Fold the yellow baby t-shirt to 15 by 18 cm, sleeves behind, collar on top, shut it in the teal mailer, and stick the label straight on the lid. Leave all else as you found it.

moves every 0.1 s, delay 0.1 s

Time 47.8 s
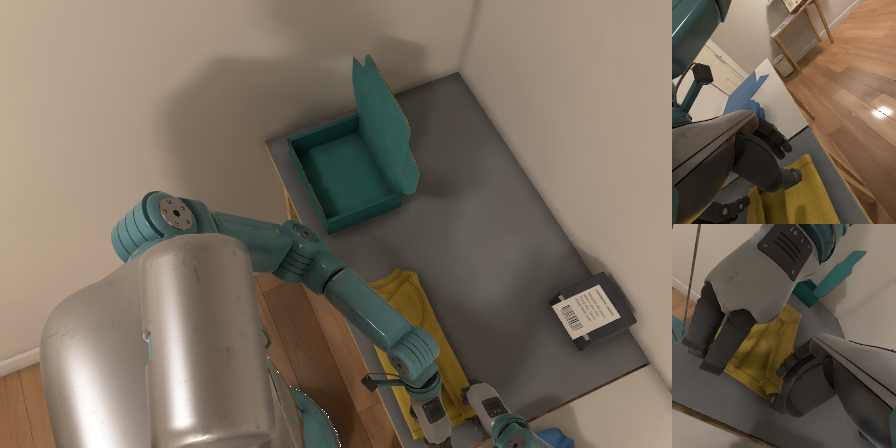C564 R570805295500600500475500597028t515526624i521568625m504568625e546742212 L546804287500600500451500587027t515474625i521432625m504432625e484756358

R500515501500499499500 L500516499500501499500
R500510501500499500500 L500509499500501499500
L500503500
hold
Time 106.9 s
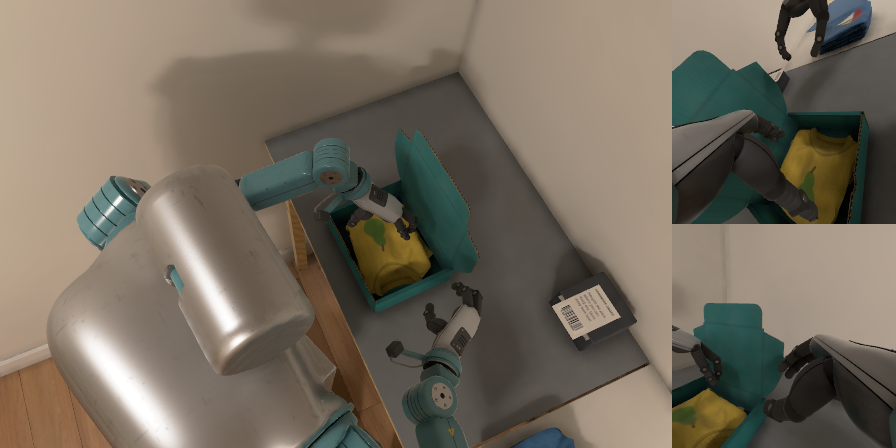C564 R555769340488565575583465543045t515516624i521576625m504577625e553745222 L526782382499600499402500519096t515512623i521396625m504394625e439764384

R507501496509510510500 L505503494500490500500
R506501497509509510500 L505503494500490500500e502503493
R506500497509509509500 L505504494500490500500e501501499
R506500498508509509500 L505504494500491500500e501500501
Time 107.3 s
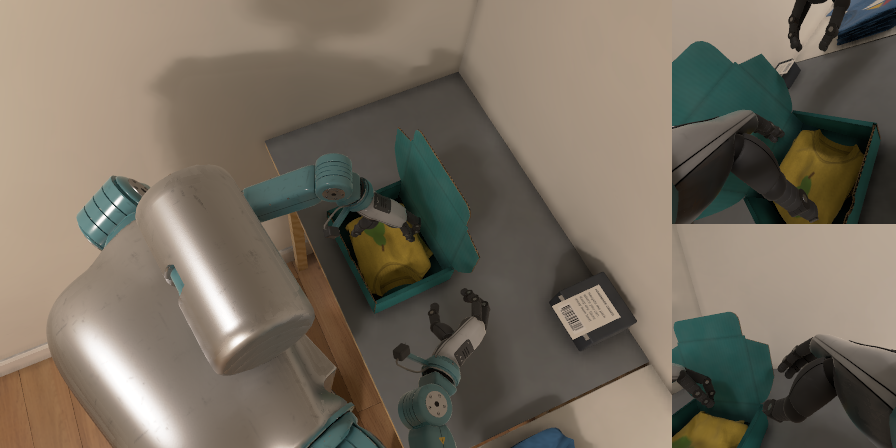C564 R557769339490553585593474527045t515516624i521576625m504577625e545750219 L528783380499600500400499503096t515512623i521396625m504394625e440766380

R506501499508508509500 L505504494500491500500e501500499
R506501499508508508500 L504503494500491500500e502500498
R506501500507508508500 L504503494500492500500e502501498
R506501501507507507500 L504504495500493500500e502500499
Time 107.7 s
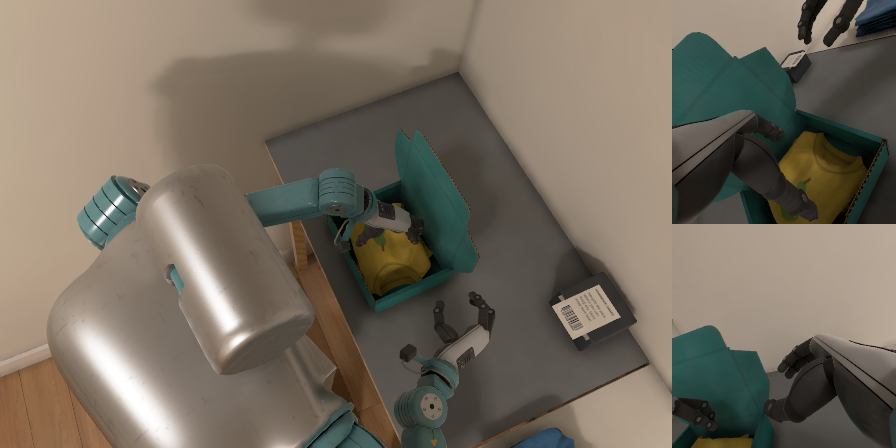C564 R560769338495541591598484512045t515516624i521576625m504577625e537754219 L530785377499600500401499489096t515512623i521396625m504394625e441766380

R506501501507507507500 L504504496500493500500e502500499
R505501501506506506500 L503504496500493500500e502500500
R504501501505506506500 L502503495500494500500e502500500
R504501502505505505500 L502503496501495500500e502499501
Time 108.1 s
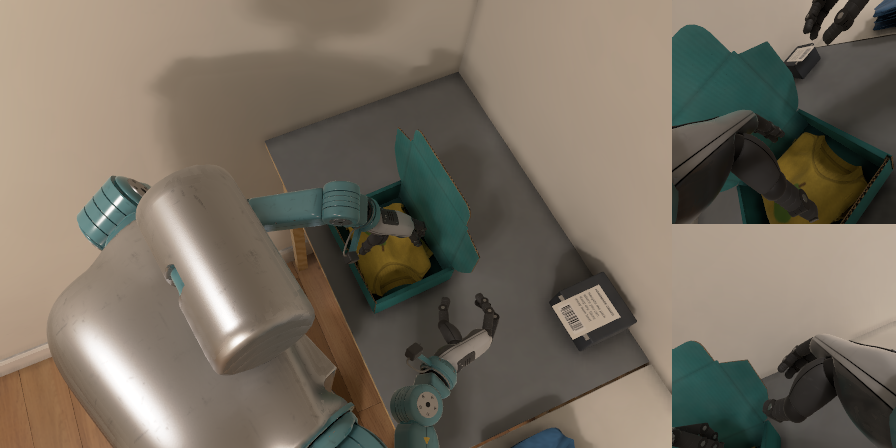C564 R563769339501531595600494501045t515516624i521576625m504577625e531759221 L532787375499600500402499478096t515512623i521396625m504394625e442766379

R504500501504504504500 L502502497501496500500e502498502
L501502499500497500500e501499502
R501500500501501501500 L501501500
hold
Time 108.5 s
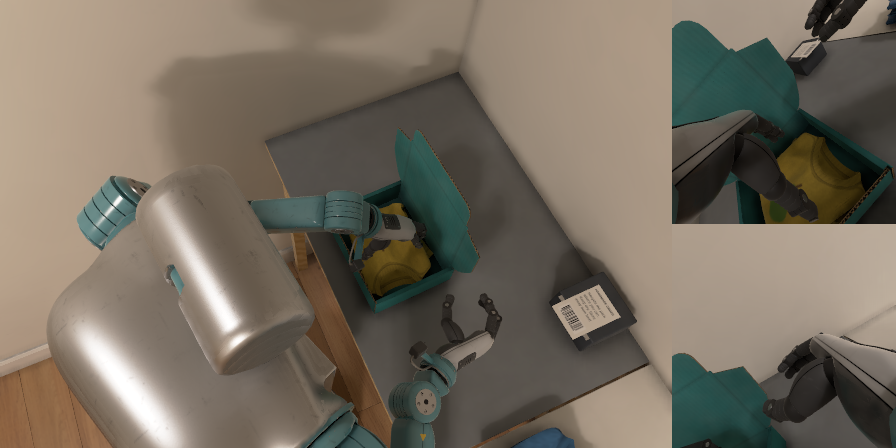C564 R565769339504526596600500496045t515516624i521576625m504577625e528761223 L533787374499600500404499472096t515512623i521396625m504394625e443765380

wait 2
Li500498499
Lt500504499i500493497m500498499
Lt500512495i500484492m500491495
Lt500518489i500477485m500486491
Lt499519486i500478484m500480485
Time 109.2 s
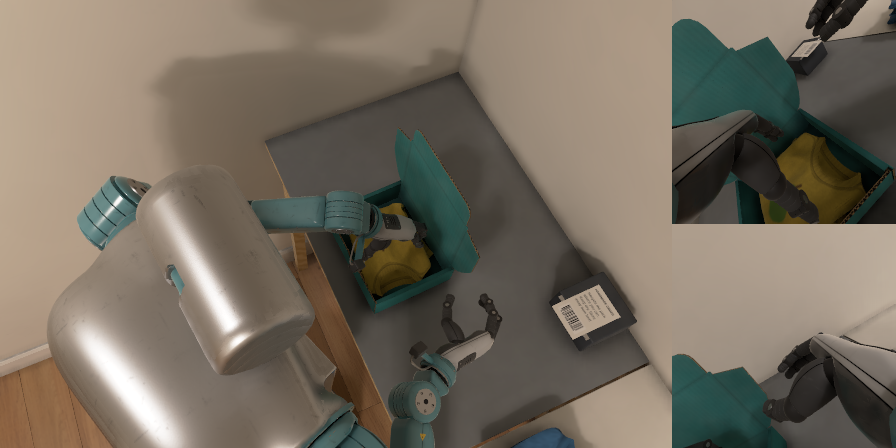C564 R565769339505526597600500495045t515516624i521576625m504577625e527761223 L533788374499600500404499472096t515516622i521393623m504391624e443765380

Lt499513489
Lt501506493m500490491
Lt501503496
Li500499499m500498499
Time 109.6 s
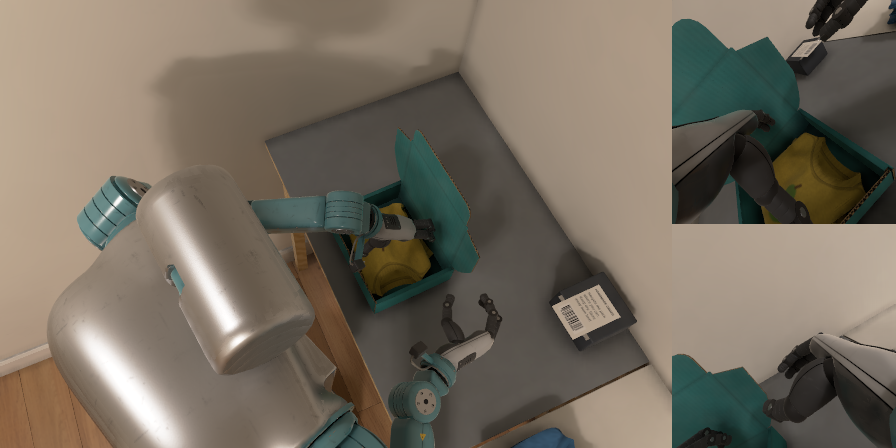C564 R565769339505526597600500495045t515516624i521576625m504577625e527761223 L533788374499600500404499472096t514535608i521371608m504372609e443765380

Lt500497503i500504503m500503503
L500500501t500491508i500510508m500509508
L500500502500500499500t500489510i500512510m500512510
L500501502t500490508i500512509m500512509
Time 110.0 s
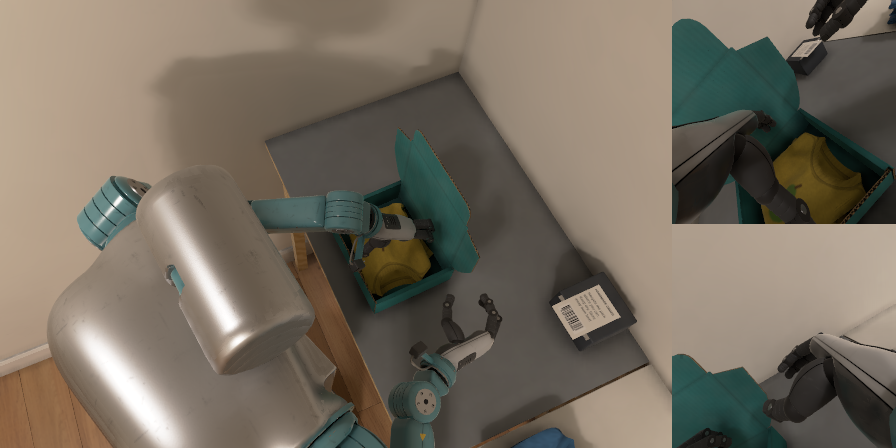C564 R565769339505526597600500495045t515516624i521576625m504577625e527761223 L533788374500600500404500472096t515531611i521377613m504376613e443765380

L499501502500500499500t500492505i500513508m500512508
L500501502i500513507m500512507
L500501502t500496502i500506503m500507504
L500501502501500499500t500496502i500504503m500505503
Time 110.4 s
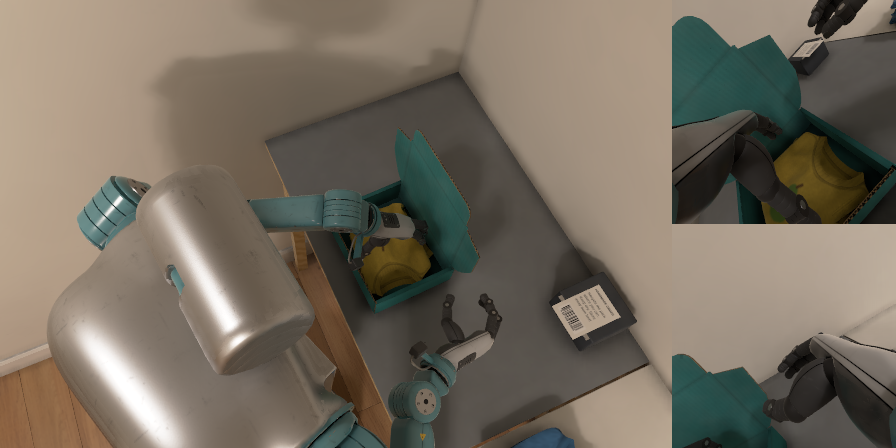C564 R565769339505526597600500495045t515516624i521576625m504577625e527761223 L533788375501600500404501472096t515521618i521392623m504390623e442765380

L500502502t500494503i500502501m500503501
L500502501500500499500t500493504m501500500
L500502501500500499500t500494501i500506502m500505500
L501502502t500499500i500501500m500501500
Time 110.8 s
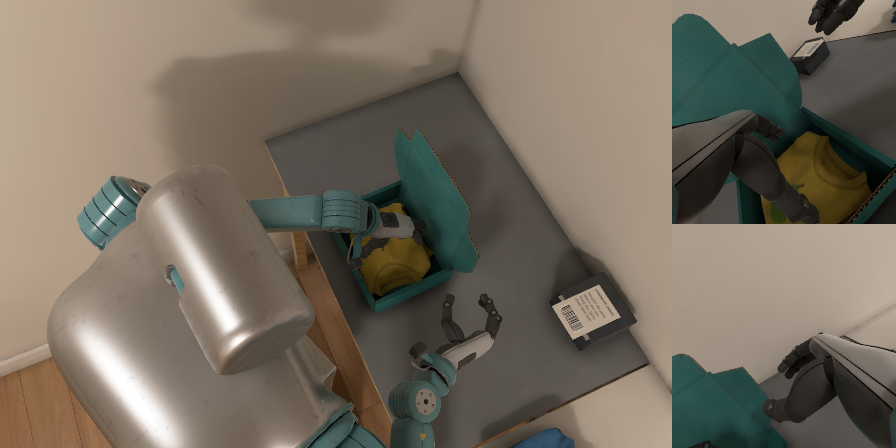C564 R565769339505526597600500495045t515516624i521576625m504577625e527761223 L533789375502600501404502472096t515515622i521394624m504393625e441765380

L501503501t500496501
L500506501t500498502i500498500
L500509501
L500511501t500500501
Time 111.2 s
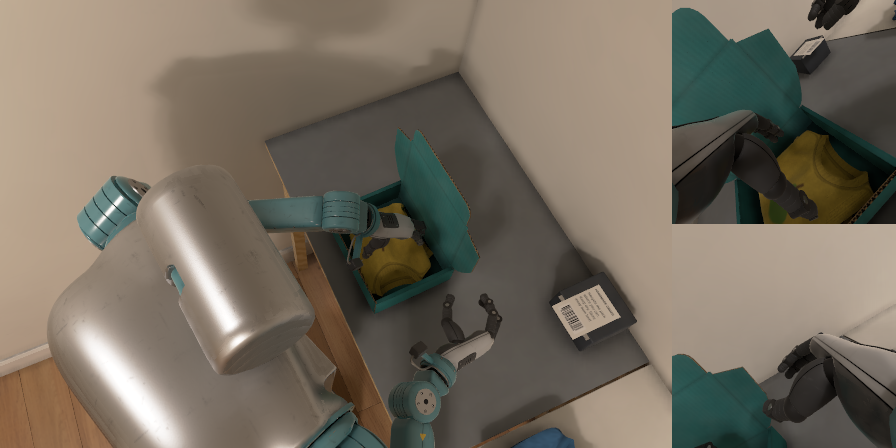C564 R565769339505526597600500495045t515516624i521576625m504577625e527761223 L533791376502600501404503472096t515511623i521395624m504395625e440766380

L501513500
L500515500
L500515500
L500514501
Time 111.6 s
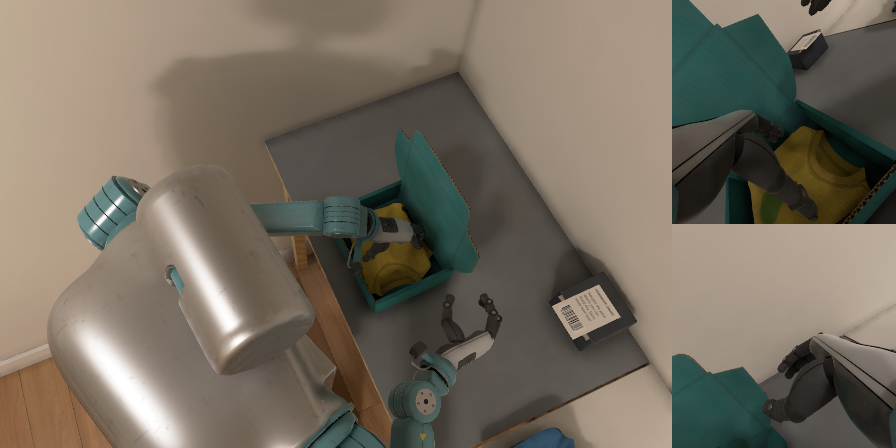C564 R565769339505526597600500495045t515516624i521576625m504577625e527761223 L533796376502600501404502472096t515511623i521395625m504395625e439766379

L500513501
L500513500
L500512500
L500512500
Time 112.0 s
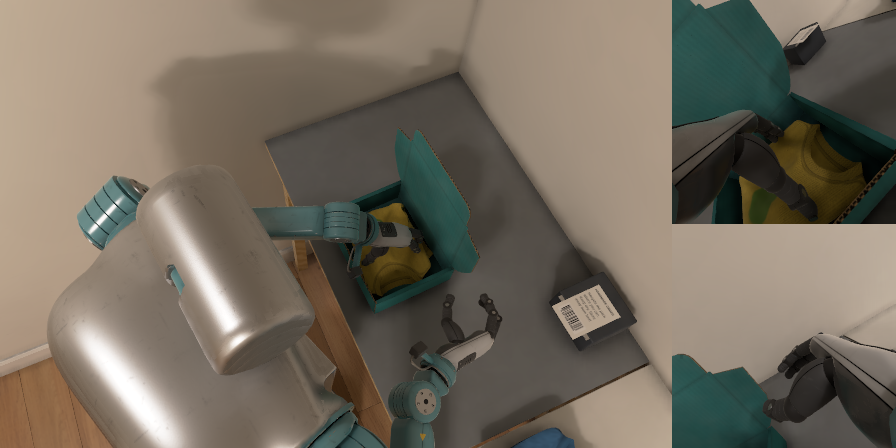C564 R565769339505526597600500495045t515516624i521576625m504577625e527761223 L533802376502600501404503472096t515511623i521395625m504395625e438767378

L500512500
L500512500
L500510500
L499506499
